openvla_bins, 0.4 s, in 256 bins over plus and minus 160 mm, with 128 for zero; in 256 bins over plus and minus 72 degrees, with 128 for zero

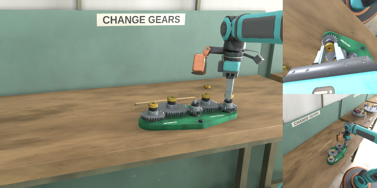R 305 -1 1099, -2 95 31, -35 28 -90, 29. Base. Camera 408, 2 -95 -30

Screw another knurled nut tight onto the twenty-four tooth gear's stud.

128 129 129 128 136 131 3 128 128 128
